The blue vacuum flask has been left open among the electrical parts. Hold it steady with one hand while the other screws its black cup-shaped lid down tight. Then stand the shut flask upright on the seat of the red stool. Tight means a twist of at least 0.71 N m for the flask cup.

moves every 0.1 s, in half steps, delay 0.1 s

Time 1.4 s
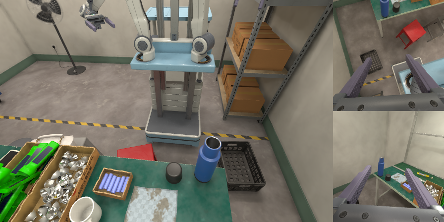C545 R425558448560507420420497440080e448513499 L579539434480590462406493533080e539514498

hold
R507506488 L493506487
R520516471499500502500 L482514467
R533530441495498505500 L470528437
R541540414493498506500 L466538409
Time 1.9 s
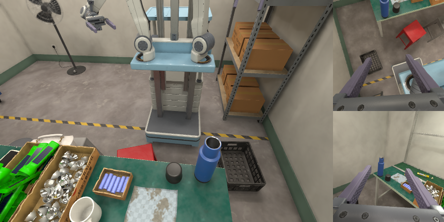C545 R428560443560507420420495440080e449513498 L576541429480590462406493533080e540514499

R545548395491498506500 L466546391
R547550388492500508500 L468550382502502501500
R551550389494500508500 L467552380
R554550390 L465552379
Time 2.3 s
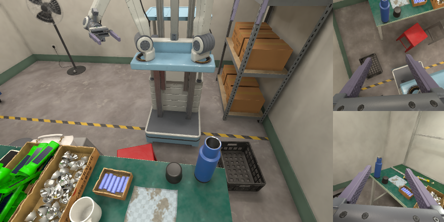C545 R435568427560505421421490439080e447513495 L571548412479591463406492533080e546513497

R559550393 L463554381500502500500
R563550394500500502500 L460554384500502498500
R571554401505500503500 L456556387
R578556407507500502500 L452556388500502498500
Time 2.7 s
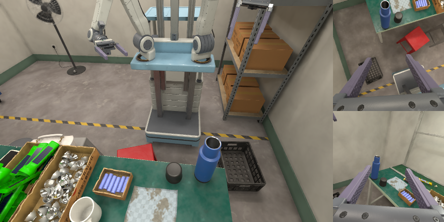C545 R447578405561506421422488439080e443515485 L564559389480591465406493535080e554513481

R585560418509502502500 L449558391
R591564425511502502500 L445560392500504498500
R595566434515500503500 L438558398
R599568439517498504500 L430556404498504499500
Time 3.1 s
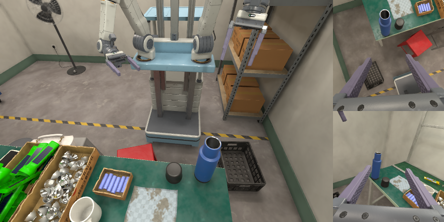C545 R460587393561511421422490439080e443517477 L555568372480592465407493536080e556515469

R601570441520498506500 L423556410498504499500
R601572443523496509500 L415554413498504499500
R599574441525496510500 L412556416498504499500
R596572438528494514500 L410558419498504499500
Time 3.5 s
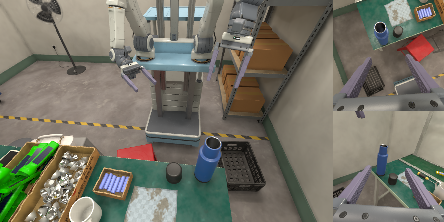C545 R478599383562523425423495436080e448520466 L542578356480592465408495538080e553520453

R591570433528494512500 L409560421498504499500
R587568424521494511500 L410564425498506499500
R576560424514496507500 L411570429498506499500
R566550431 L416578432498506499500
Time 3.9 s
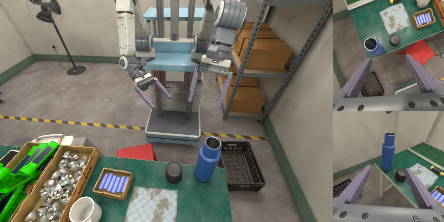C545 R494612371562538431426499433080e456525456 L526589342481592465409496541080e547529439

R550536445502500501500 L421586437498506499500
R535528459 L424592440496508499500
R523516474 L434602448496508499500
R511508485 L444610454494510499500
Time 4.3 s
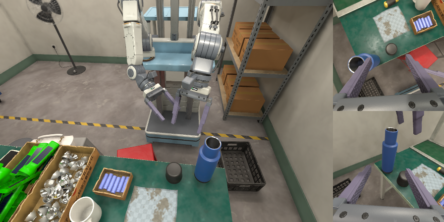C545 R503618361562540432426500432080e461532446 L512605331480592465411498545080e540542427

L458618461494510499500
R500500500 L469622464494510499500
L478626468496508501500
L484628469496506501500
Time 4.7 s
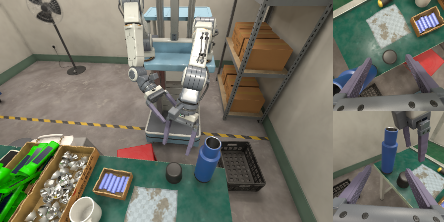C545 R504619360562540432426500432080e462533445 L505626324479591463413500550080e535554419

L491620471
R500500500 L494606475
L495582481
L497560486
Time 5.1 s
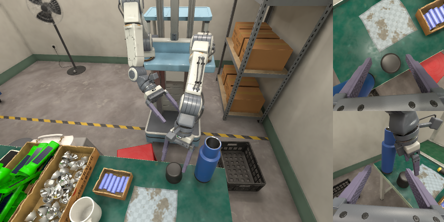C545 R504619360562540432426500433080e462533445 L503646319478590463414500552080e534568413

L498536492
L499518496
hold
hold
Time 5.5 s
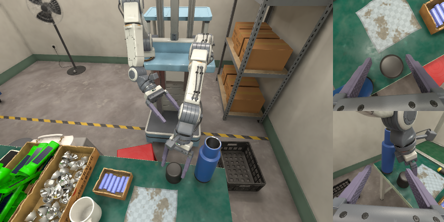C545 R504619360562540432426500432080e462533445 L502653318478590463414500552080e533575411

hold
L500516508
L500534516500502500500
L498556519
L499566513
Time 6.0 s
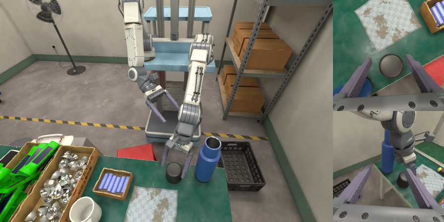C545 R504619360562540432426500432080e462533445 L502655319477590463414500552080e533575411

L499566506
L500556502
L500542500
L500530500
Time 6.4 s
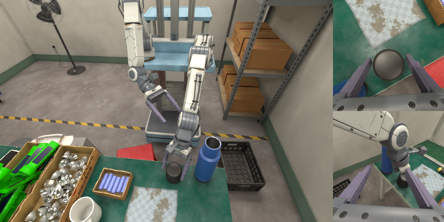C545 R504619360562540432426500432080e462533445 L502666321477590463415500552080e533579410

L500518500
L500506500
hold
L500500500500500500460
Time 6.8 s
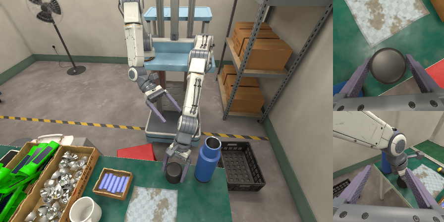C545 R504619360562540432426500432080e462533445 L502670321477590463415500552080e532582409

L500500500500500500460
L500500500500500500490
L500500500500500500490
L500496500500500500490
L500476500
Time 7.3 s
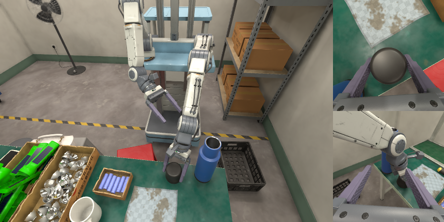C545 R504619360562540432426500432080e462533445 L502670321477590463415500552073e532582409

L500450500
L500414502
L501392504
L501378506
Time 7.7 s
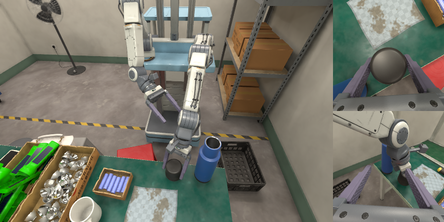C545 R504619360562540432426500432080e462533445 L502661321477590463415500552073e533577410

L504374509
L505374511
L505374513
L504376516
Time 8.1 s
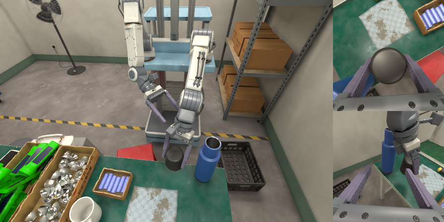C545 R504619360562540432426500432080e462533445 L503639322477590463415500552073e534563414

L504374516
L504374516
L506376515
L508378517
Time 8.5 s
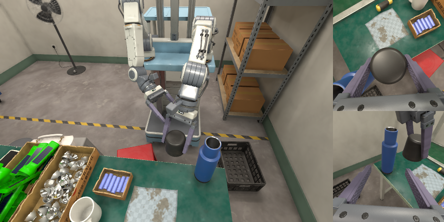C545 R504619360562540432426500432080e462533445 L503617325477590463415500552073e535553419

L514380525
L528394541
R501500498 L545412559500496500500
R512506489500502500500 L563444575500494500500
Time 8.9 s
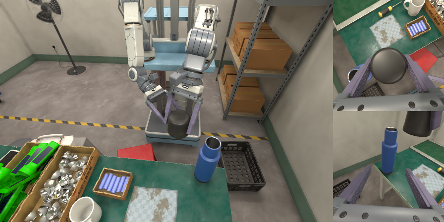C545 R504619360562540432426500432080e462533445 L507596330477590463415500552073e537546424

R523514476 L576470587502492500500
R540526460500504500500 L584492593502490500500
R551530447500506500500 L585500595502488500500
R558536441500506500500 L585504595502488500500
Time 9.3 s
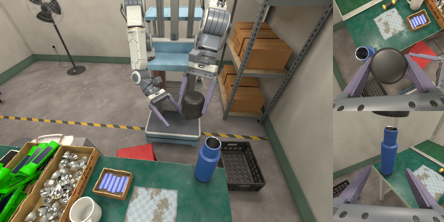C545 R510623354561540431425500434080e466537440 L522591347479590461412500547073e545526444

R560536440500506500500 L584504593502488500500
R554534444500506500500 L575504583502488500500
R549530449500506500500 L564504571502488500500
R538522460 L548504552500490500500
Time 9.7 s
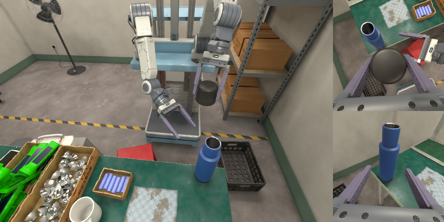C545 R519628345558540429423500436080e472544435 L534592360482590460409500541073e549519456

R530518470500504500500 L534502537
R517510484 L517500521500496498500
R508506492
hold
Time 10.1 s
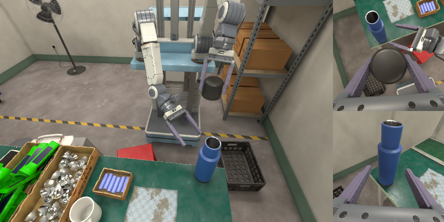C545 R523631340557540428422500438080e476549432 L540592367484590459407500537073e551516464

L500500500
hold
R502500500
R511506487 L500498500
R524512472 L500498500500502500500
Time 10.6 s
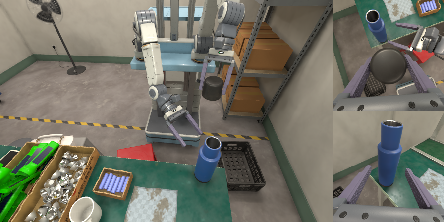C545 R524631340557540428422500438080e476550432 L540592367484590459407500537073e551516464

R536522454
R544528442 L500498502500504502500
R549532439 L500498502500504502500
R549532439 L500498500500504502500
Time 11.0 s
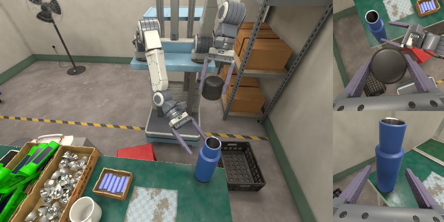C545 R530635331557540428422500438080e479557428 L540592367483590460408500539073e551516464

R543528447498500500500 L498498500500504500500
R534524455
R527518467 L500498500500502500500
R517512475 L500498500500502500500
